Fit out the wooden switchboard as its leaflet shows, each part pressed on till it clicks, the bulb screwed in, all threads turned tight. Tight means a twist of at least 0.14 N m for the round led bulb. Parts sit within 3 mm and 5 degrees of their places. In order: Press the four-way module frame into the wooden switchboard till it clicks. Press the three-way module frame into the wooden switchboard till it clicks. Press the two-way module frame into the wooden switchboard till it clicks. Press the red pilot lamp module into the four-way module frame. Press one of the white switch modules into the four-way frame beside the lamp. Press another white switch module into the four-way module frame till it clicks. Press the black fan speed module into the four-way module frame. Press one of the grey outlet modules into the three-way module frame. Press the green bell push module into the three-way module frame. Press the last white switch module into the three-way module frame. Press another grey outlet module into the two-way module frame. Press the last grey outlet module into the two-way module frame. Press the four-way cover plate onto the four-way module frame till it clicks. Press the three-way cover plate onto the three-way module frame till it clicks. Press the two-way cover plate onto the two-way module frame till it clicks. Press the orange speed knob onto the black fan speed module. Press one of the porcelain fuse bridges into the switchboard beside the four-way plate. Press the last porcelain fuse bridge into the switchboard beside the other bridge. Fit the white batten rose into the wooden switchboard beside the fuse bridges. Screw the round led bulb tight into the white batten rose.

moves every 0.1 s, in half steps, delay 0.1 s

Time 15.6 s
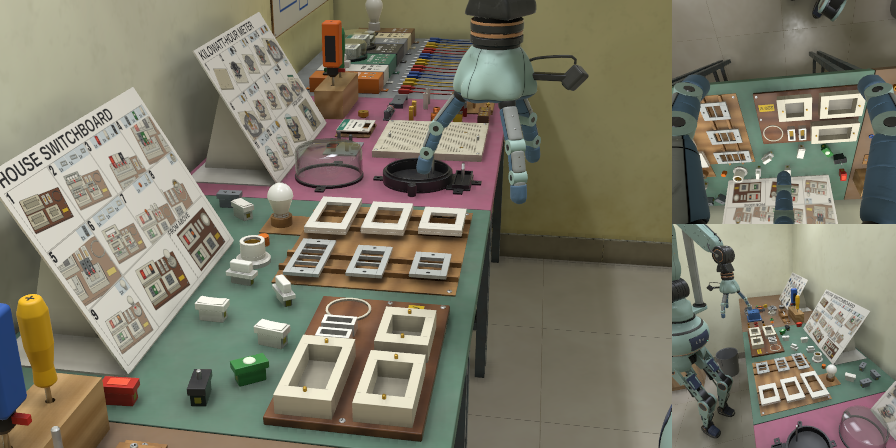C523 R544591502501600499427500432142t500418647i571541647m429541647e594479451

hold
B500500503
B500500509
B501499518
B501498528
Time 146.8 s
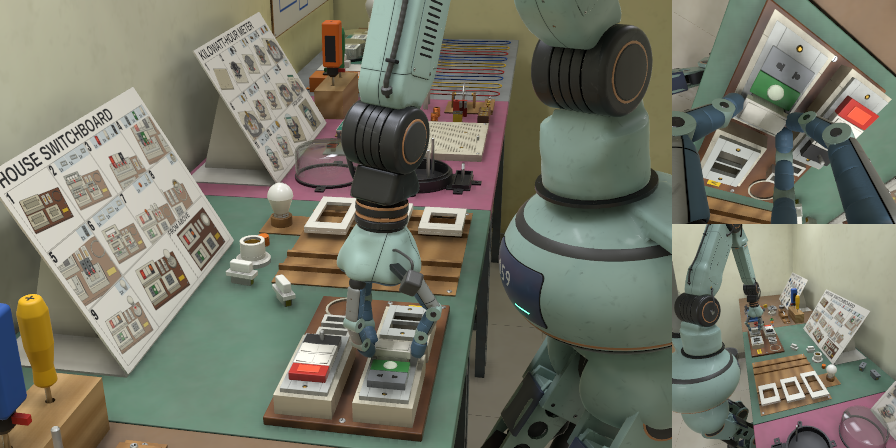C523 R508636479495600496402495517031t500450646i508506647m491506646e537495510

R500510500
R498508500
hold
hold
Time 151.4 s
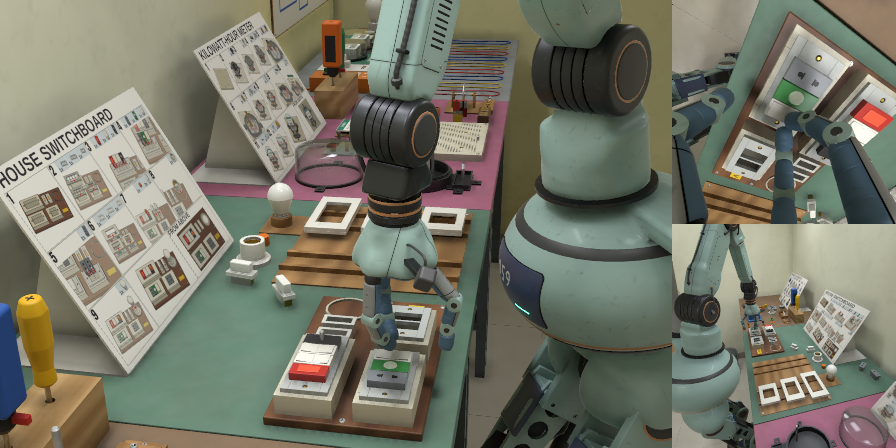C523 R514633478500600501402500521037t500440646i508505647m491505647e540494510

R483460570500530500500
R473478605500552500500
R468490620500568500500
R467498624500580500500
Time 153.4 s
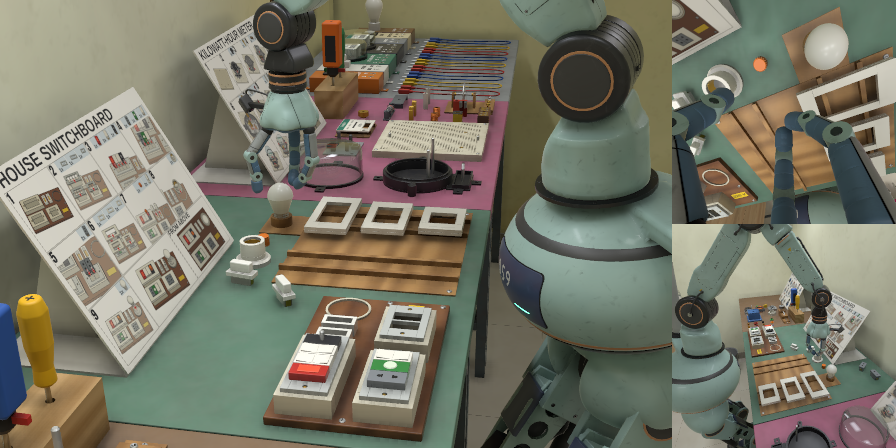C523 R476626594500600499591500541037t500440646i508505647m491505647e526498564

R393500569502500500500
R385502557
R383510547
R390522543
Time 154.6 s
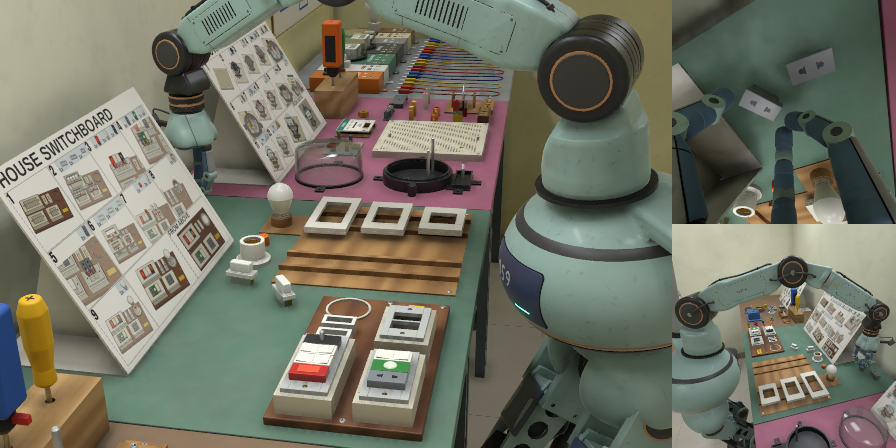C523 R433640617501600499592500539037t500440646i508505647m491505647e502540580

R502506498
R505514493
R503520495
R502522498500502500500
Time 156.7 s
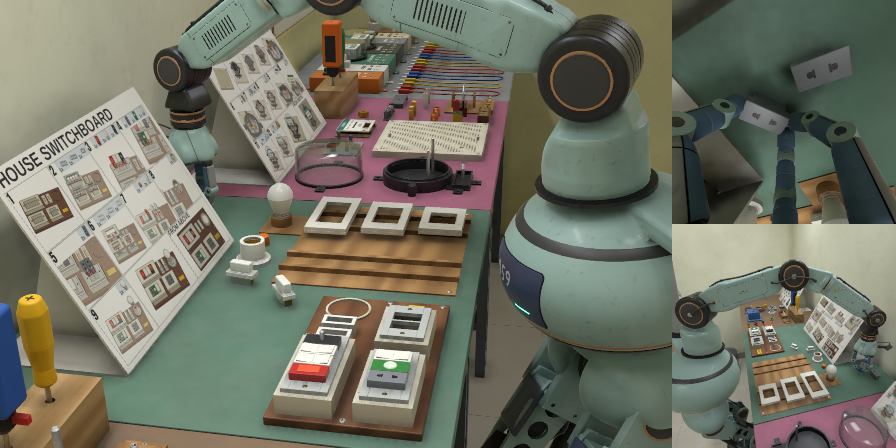C523 R433647616500600500592500539032t500452646i509507646m492507647e500543580

hold
hold
R500472500
R506442497
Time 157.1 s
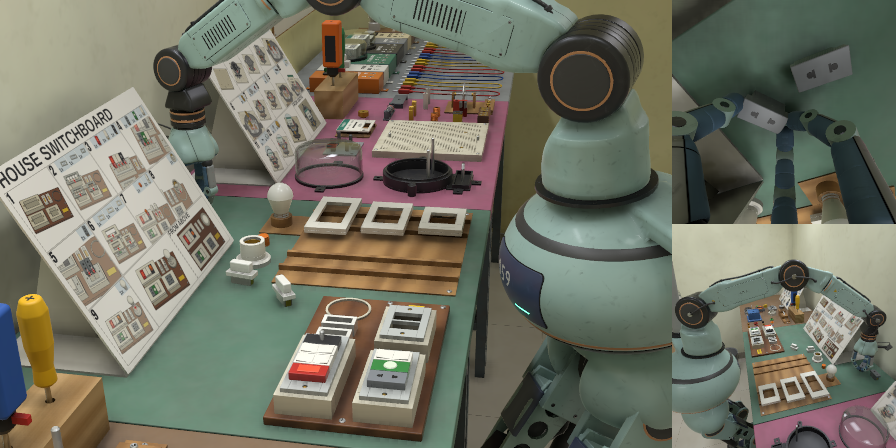C523 R433646616501600499592500539031t500450647i510505646m492506647e500543580

R528416488
R556412475
R585434463
R605466453
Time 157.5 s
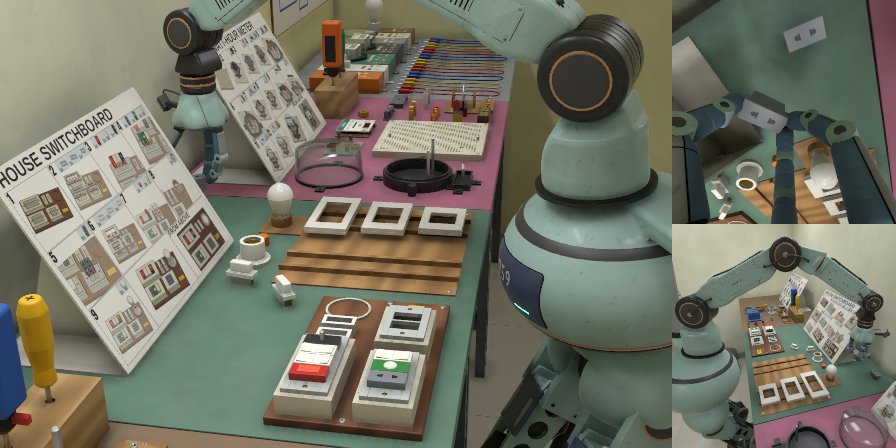C523 R441629613500600500592500539031t500450647i510505646m492506647e506527577

R609488442
R607498431500498498500
R598500414500492498500
R583500403500480498500
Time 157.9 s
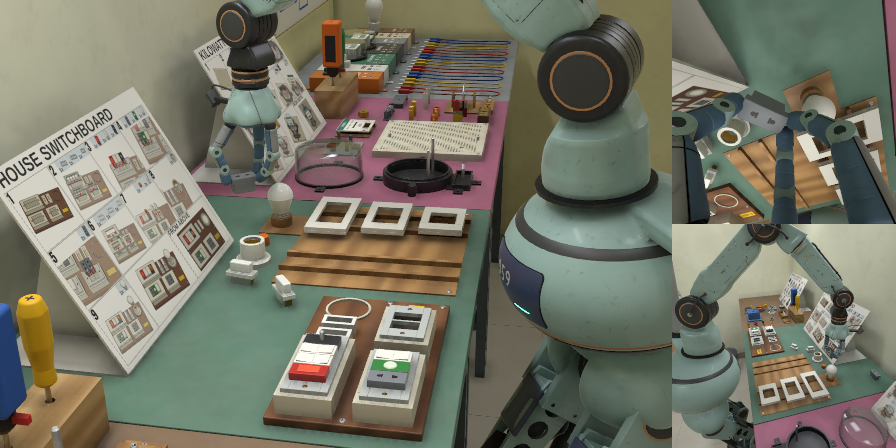C523 R465626600499600500592500540031t500450647i510505646m492506647e519506569

R573502394500456498500
R566502390500434498500
R557500391499420496500
R549500395499414496500
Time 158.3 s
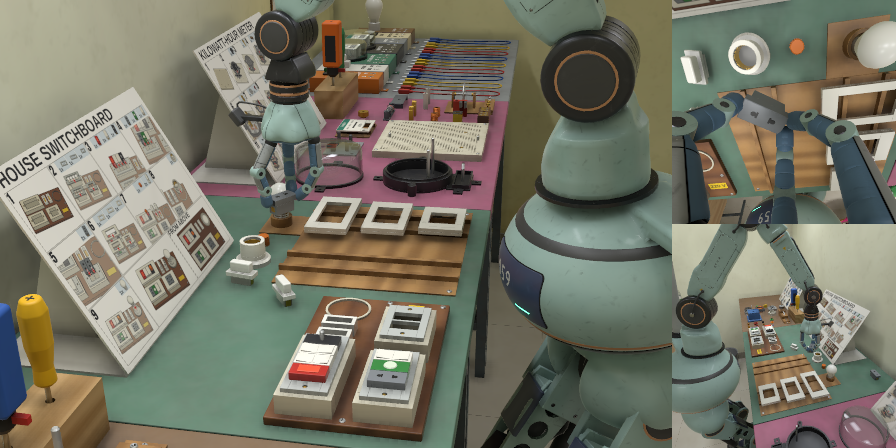C523 R480626577500600501571500571031t500450647i510505646m492506647e528495557

R543500396499412496500
R540500401497412496500
R538500403498412498500
R537502405500412498500
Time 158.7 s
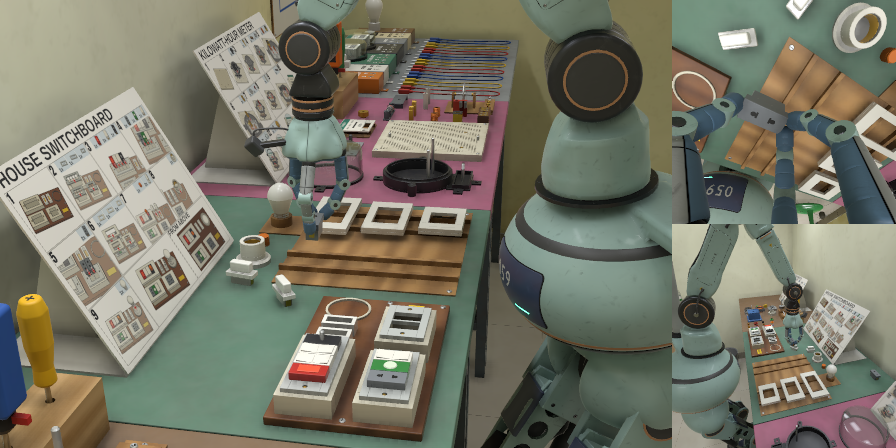C523 R491626555501600501512499599031t500450647i510505646m492506647e534490547

R537502405500412498500
R536500403500412498500
R538500401500414498500
R539500397500414498500
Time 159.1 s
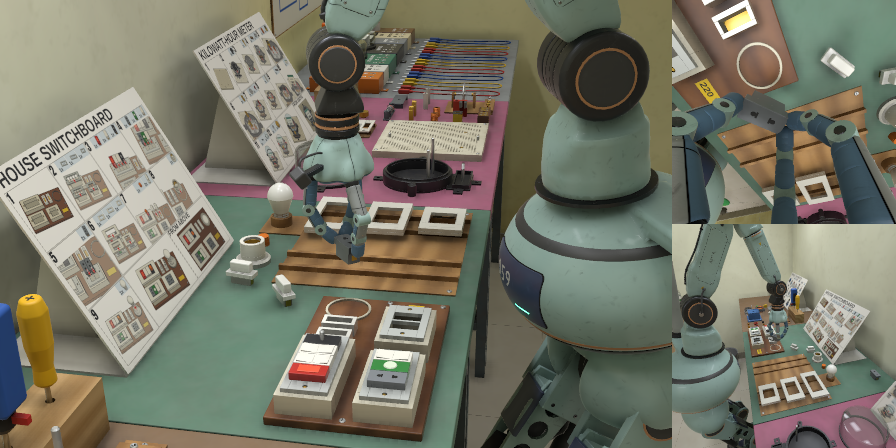C523 R499626534501600503447498585031t500450647i510505646m492506647e539487538

R542500392500416498500
R544502388500420498500
R541506396500434498500
R532512414500452500500
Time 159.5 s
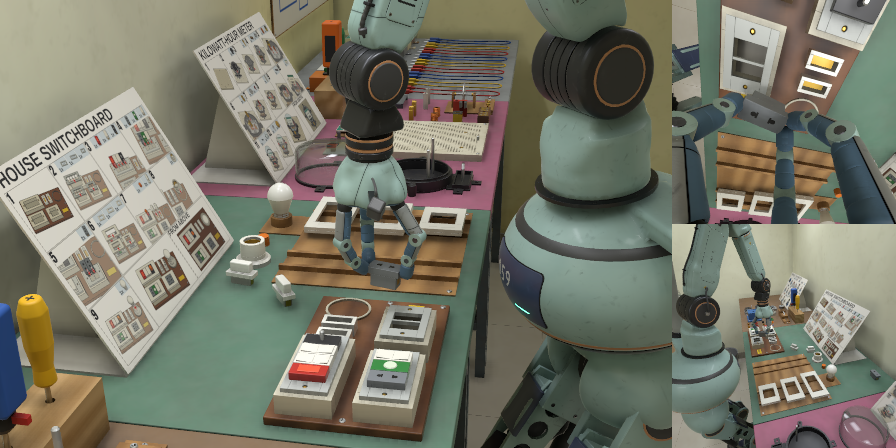C523 R509627511500600504408498539031t500450647i510505646m492506647e543486529

R520522445498474500500
R509528474
R502518489498500498500
R499506496
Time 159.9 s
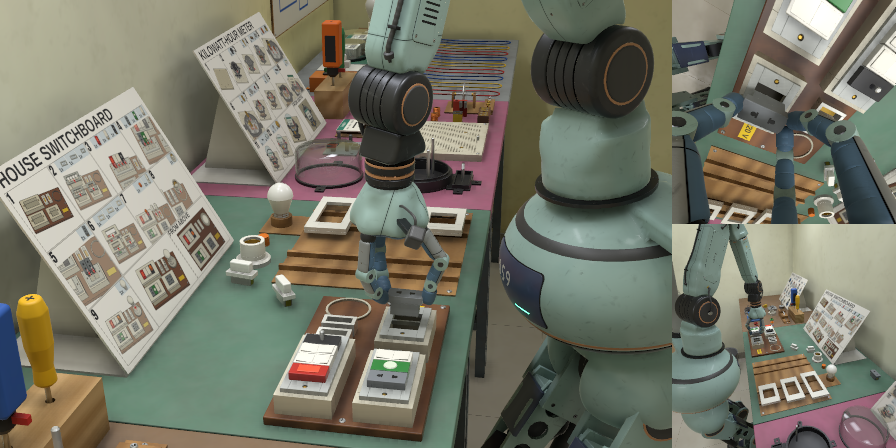C523 R513631502499600504403498523031t500450647i510505646m492506647e542488521

hold
hold
R498506500500500498500
R498514500
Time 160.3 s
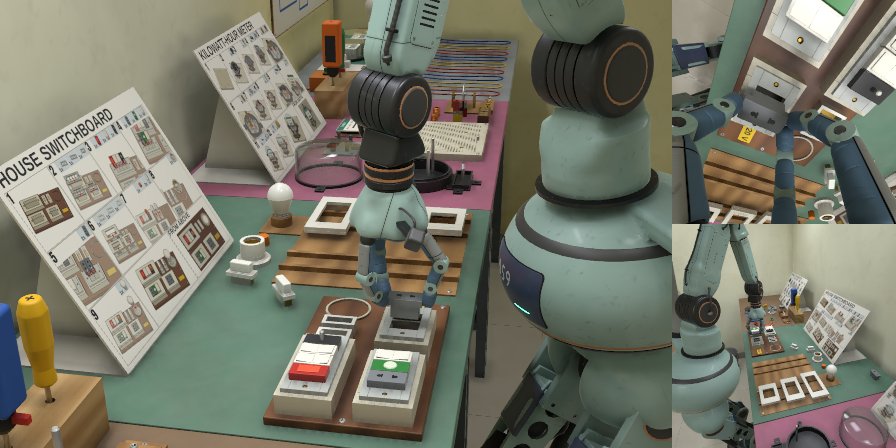C523 R513632501500600504403499523031t500450647i510505646m492506647e541489521

R498516500500500498500
R500514500
R500512502
R500508500
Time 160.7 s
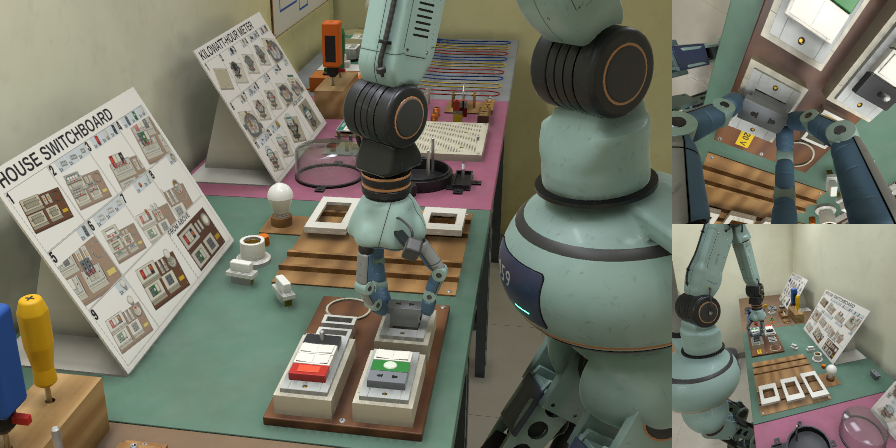C523 R513635501501600503403500523031t500450647i510505646m492506647e538491519

R500506500
R500508500
R500512500
R500514500
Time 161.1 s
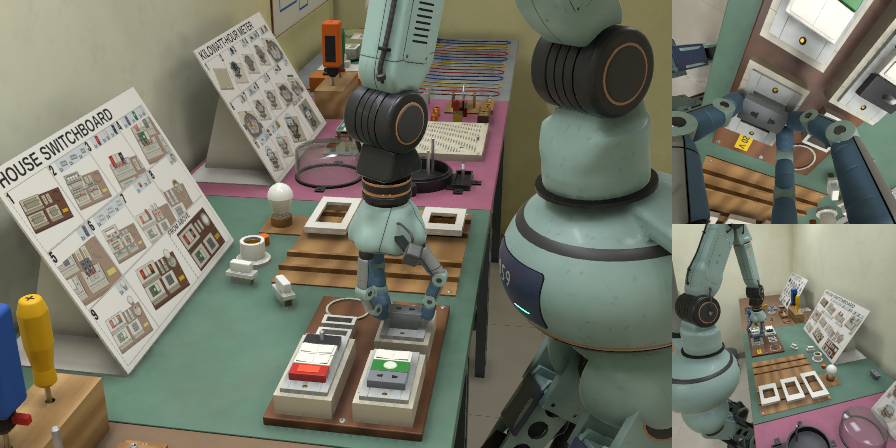C523 R513637501501600503403500523031t500450647i509505646m492506647e537492519

R500512500
R498508500
R498504500
hold
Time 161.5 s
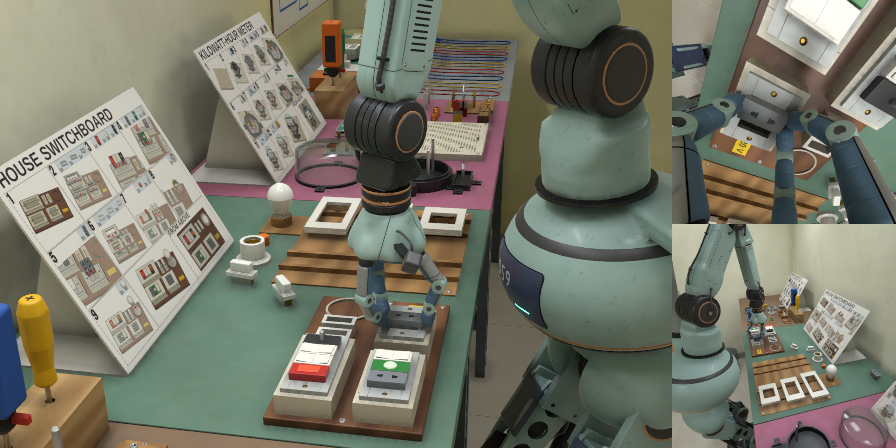C523 R513639502501600503403500523031t500450647i509505646m492506647e534494517

hold
Rt500488500i499500501m499499500
Rt500478498i498500501
Rt500472495i497500501
Rt500492499m499498499
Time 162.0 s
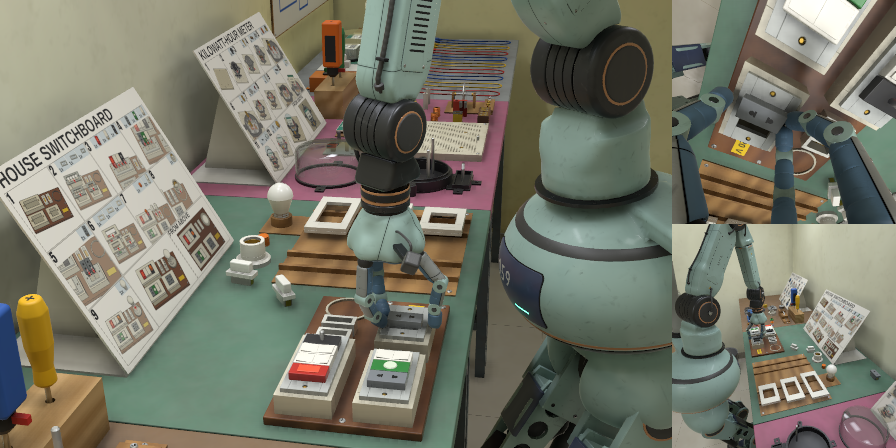C523 R513639501501600503403500523042t500434646i508505647m491505647e534494517

Rt500507501
Rt500512502i499500499m500498498
Rt500508501i500500498m501498498
Ri501500498m502498499
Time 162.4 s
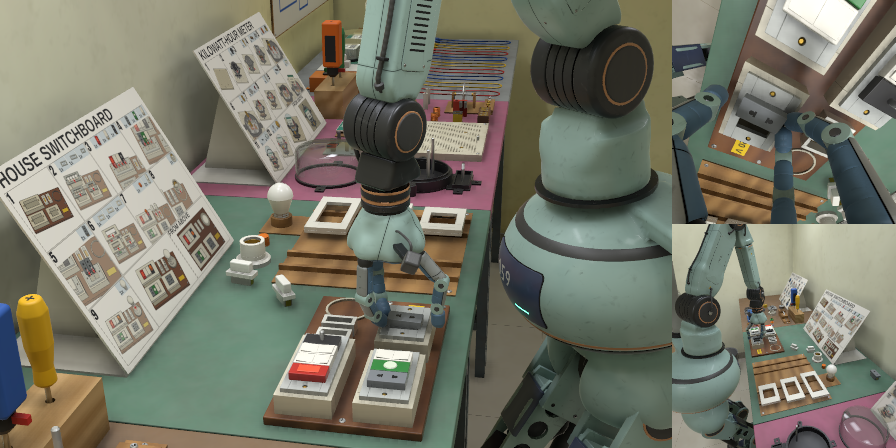C523 R513639501501600503403500523040t500436646i507505647m490505646e534494517

Ri503499498m503498500
Ri503499499m503499501
Ri503498501m503499501
Ri501498502
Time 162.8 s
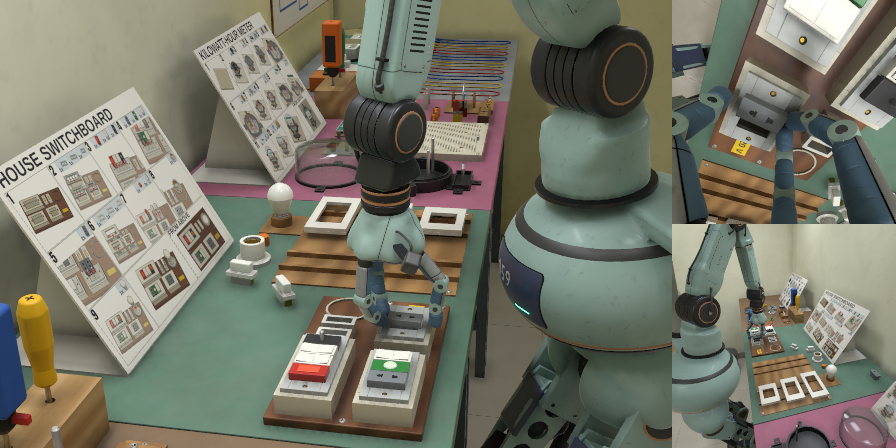C523 R513639502501600503403500523039t500438646i510505645m492505647e534494517

Rt500501500i499498502m501498500
R496502501i496498502m499498499
R492500502i495499501m498498498
R494494501i495501500m497499498
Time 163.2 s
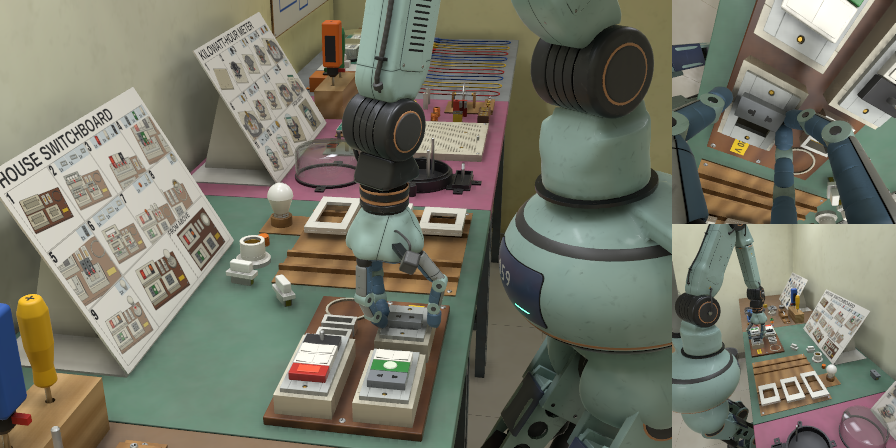C523 R512639502501600503403500523037t500439646i509502648m493504647e534494517

R496486501i496504499m499501500
R498480500i500502499m500502501
R502478500t500501500i503501499
R508484498
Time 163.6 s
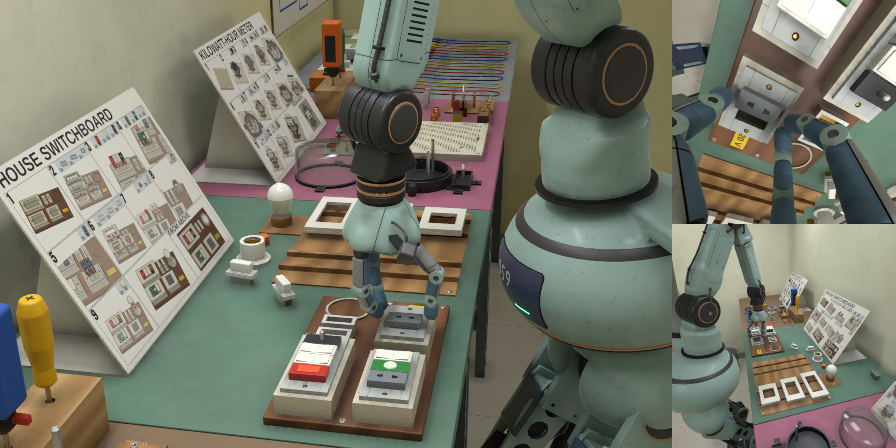C523 R511635502501600503403500523037t500439646i506506647m491504647e536492519

R514492497498498500500
R524498495496498501500i501500500
R531500492496498501500
R527506493496498501500
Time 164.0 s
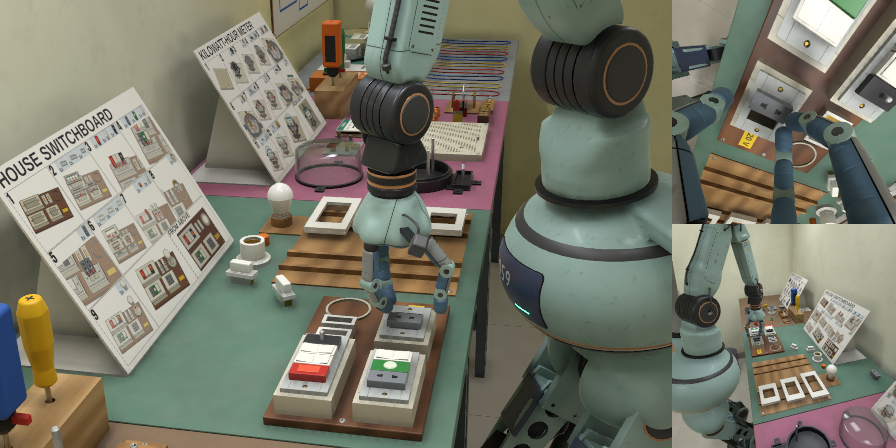C523 R515634501501600502403500522038t500440646i508505647m491505647e539490520

R517510495
R508512498
R502514500
R500516500
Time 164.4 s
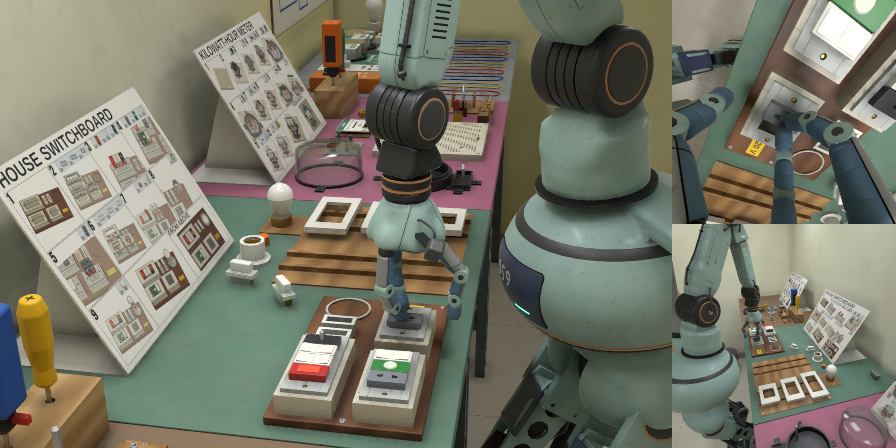C523 R519636500500600500402500521038t500440646i508505647m491505647e540490519

R502518500i501500500
R502524500500498500500m500502501
R502528502i502501502m499503503
R502526502i503501504m498505504
